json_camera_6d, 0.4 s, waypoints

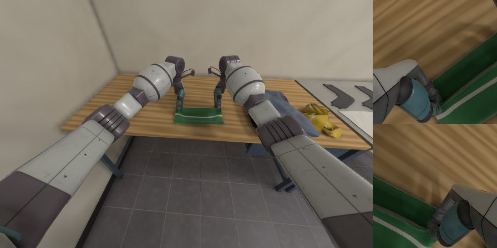R 199 -109 795, -6 99 9, 6 -9 99, 0, tips 19 43 153, 29 56 153, 6 58 153. L -44 -102 793, -5 99 9, -7 8 -99, 0, tips 21 -41 153, 30 -58 153, 7 -56 152. Base. Head 5 45. Camera 1326, 0 -71 -71
{"right": {"position": [0.199, -0.109, 0.795], "rotation": [-0.996, -0.063, 0.057, 0.063, -0.090, 0.994], "gripper": 0.000, "thumb": [0.019, 0.043, 0.153], "index": [0.029, 0.056, 0.153], "middle": [0.006, 0.058, 0.153]}, "left": {"position": [-0.044, -0.102, 0.793], "rotation": [0.996, 0.059, -0.061, -0.066, 0.083, -0.994], "gripper": 0.000, "thumb": [0.021, -0.041, 0.153], "index": [0.030, -0.058, 0.153], "middle": [0.007, -0.056, 0.152]}, "base": [0.000, 0.000, 0.000], "head": [0.087, 0.785]}

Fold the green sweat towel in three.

{"right": {"position": [0.200, -0.111, 0.800], "rotation": [-0.996, -0.065, 0.056, 0.052, 0.069, 0.996], "gripper": 0.000, "thumb": [0.024, 0.071, 0.141], "index": [0.028, 0.043, 0.147], "middle": [0.007, 0.051, 0.150]}, "left": {"position": [-0.045, -0.103, 0.798], "rotation": [0.996, 0.059, -0.059, -0.054, -0.085, -0.995], "gripper": 0.000, "thumb": [0.025, -0.072, 0.142], "index": [0.028, -0.041, 0.145], "middle": [0.007, -0.051, 0.149]}, "base": [0.000, 0.000, 0.000], "head": [0.088, 0.785]}
